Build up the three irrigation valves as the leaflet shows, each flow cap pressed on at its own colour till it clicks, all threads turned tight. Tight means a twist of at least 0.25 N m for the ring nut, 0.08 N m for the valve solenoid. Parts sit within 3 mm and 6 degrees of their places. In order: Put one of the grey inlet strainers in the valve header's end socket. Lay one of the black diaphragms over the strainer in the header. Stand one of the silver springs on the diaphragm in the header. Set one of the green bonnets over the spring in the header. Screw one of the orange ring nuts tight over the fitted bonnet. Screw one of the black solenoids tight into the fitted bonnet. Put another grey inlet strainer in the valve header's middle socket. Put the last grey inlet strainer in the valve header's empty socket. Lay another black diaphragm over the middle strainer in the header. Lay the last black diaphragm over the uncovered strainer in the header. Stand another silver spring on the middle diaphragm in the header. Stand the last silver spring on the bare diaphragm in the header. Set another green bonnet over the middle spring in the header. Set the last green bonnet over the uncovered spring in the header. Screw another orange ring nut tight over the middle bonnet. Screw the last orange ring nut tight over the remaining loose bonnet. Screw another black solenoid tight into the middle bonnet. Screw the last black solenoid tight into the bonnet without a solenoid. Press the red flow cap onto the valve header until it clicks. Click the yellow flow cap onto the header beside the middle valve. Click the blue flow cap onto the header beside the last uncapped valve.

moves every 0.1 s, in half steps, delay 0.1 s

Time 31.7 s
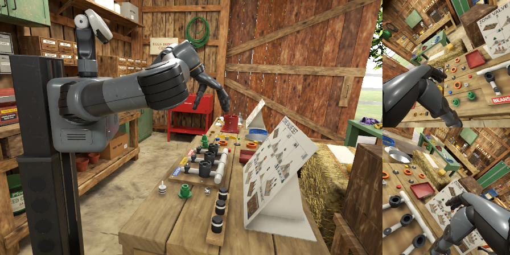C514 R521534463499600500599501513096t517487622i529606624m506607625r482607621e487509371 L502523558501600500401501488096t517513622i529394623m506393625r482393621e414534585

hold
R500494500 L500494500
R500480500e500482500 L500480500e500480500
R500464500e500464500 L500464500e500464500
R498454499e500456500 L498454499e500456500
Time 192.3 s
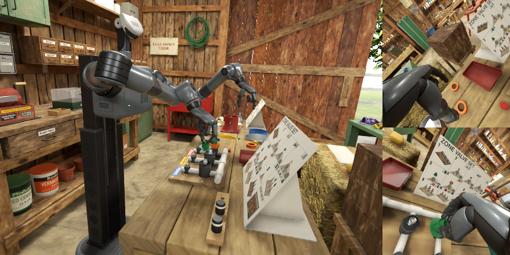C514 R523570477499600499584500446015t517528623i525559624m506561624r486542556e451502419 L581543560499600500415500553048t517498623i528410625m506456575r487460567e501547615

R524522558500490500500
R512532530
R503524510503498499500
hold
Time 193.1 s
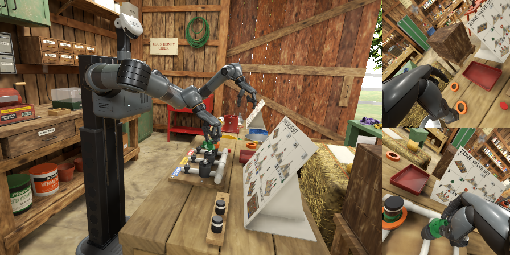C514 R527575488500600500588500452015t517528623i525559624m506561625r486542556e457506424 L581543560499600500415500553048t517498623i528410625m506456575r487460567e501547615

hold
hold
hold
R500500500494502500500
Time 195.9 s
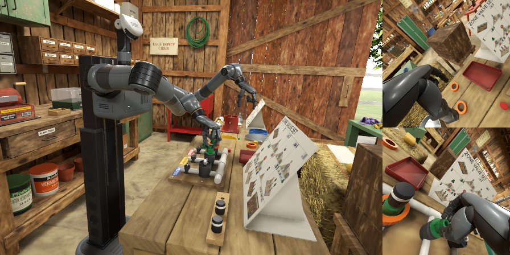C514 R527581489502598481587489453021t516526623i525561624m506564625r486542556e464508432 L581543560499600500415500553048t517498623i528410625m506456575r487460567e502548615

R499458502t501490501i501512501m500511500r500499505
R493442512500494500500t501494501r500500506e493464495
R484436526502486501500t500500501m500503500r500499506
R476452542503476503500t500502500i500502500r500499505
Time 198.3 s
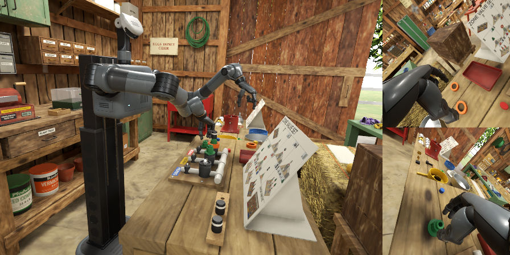C514 R525595557500600499575501566038t517519624i526574625m506574624r487541567e478518459 L582543560499600500415500553048t517498623i528410625m506456575r487460567e501547615

R501508498503500499500
hold
R500500500500500500500
hold
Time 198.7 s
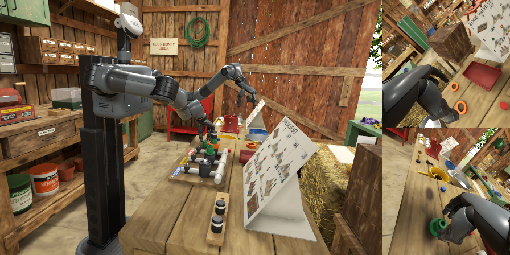C514 R525596557500600500575500566038t517519624i526574625m506574624r487541567e477519459 L581543560499600500415500553048t517498623i528410625m506456575r487460567e501547615

hold
R503506499t500503500i500497500m500498500
R504512499t500505500i499495500m500496500e501504504
R502514501i499495500m500496500e502504507
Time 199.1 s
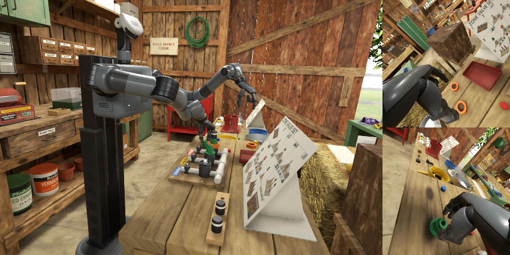C514 R526597557500600500575500566034t517521624i526572625m506572624r487541567e478519460 L581543560499600500415500553048t517498623i528410625m506456575r487460567e501547615

R499514502t500505500i499494500m500496500e501504504
Rt500504500i499494500m500496500e501502503
Rt500501500i499494500m500496500
Rt500498500i500499500m500496500
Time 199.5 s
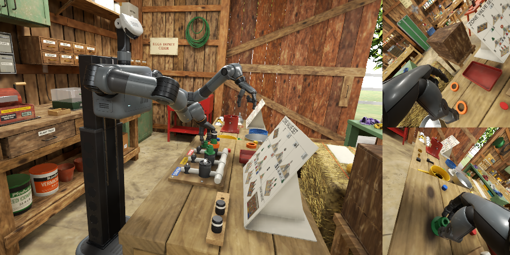C514 R526599557500600500575500566025t517525624i525566625m506567624r487541567e478520460 L581543560499600500415500553048t517498623i528410625m506456575r487460567e502548615

Rm500496501
Rm500496501
Rm500495500
Rt500502500i500498500m500499500
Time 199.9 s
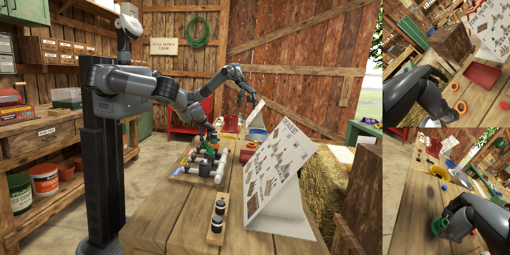C514 R526599557500600500575500566025t517523624i525566625m506563625r487541567e478520460 L581543560499600500415500553048t517498623i528410625m506456575r487460567e502548615

Rt500507499i500496499m500498499r500500499
R498498499t500508499r500500497
R499478497t500508499i500496499m500496499
R495456490m500496498r500500497
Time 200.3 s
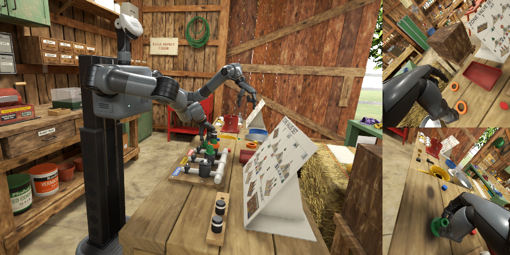C514 R526597557500600500575500566019t517527623i525563624m506563625r487541564e478518460 L581543560499600500415500553048t517498623i528410625m506456575r487460567e502548615

R487440465500510500500t501507499i500496500m500494498r500500497
R475436440500522500500t501508498i500495499m500493497
R465446421500528500500t501510498r500500497
R460460411500530500500t501511497i500494498m500492497r500500497e463476425
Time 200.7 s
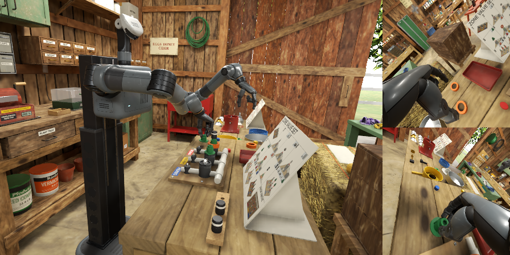C514 R521584545500600500583499555018t517527624i525561625m506562625r487541561e474512447 L581543560499600499415500553048t517498623i528410625m506456575r487460567e502548615

R460472405499532502500t501512497e458476423
R461476403499532502500t501514497m500491497r500501498e451480425
R465480402497532501500i500494498r500501498e448482432
R471480398497532501500m500491496e442482436
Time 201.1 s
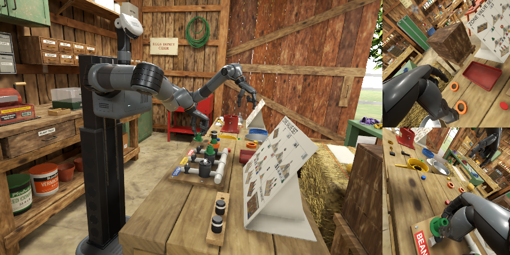C514 R513578524501600501594499534017t517528624i525561624m506562626r487541558e463508430 L581543560499600500415500553048t517498623i528410625m506456575r487460567e502548615

R481478395499532502500e435480438
R488478393499532502500r500501499e431478443
R496478394497532501500e432476452
R506478396497532501500e436478460
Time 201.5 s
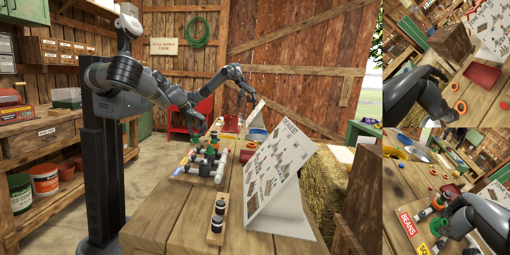C514 R510573501500600500600500510017t517528624i525561624m506562626r486542557e448503417 L581543560499600500415500553048t517498623i528410625m506456575r487460567e502547615

R514478397500532500500e436476466
R520478397500532500500e443480475
R525480396499532502500e451482482
R529484398497532501500
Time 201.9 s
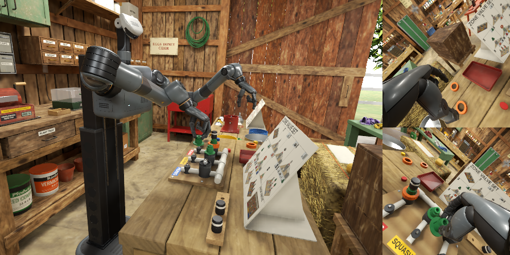C514 R515568478500600501599500485017t517528624i525561624m506562626r486543557e435499410 L581543560499600500415500553048t517498623i528410625m506456575r487460567e501547615

R529500402498532499500
R526518411500528500500
R517534442500516500500
R507542475
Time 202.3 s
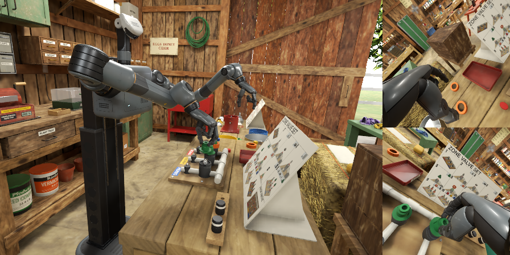C514 R520571460500600501594500467017t517528624i525561624m506562626r486543557e430500408 L581543560499600500415500553048t517498623i528410625m506456575r487460567e501547615

R503528492
R500508500
hold
hold
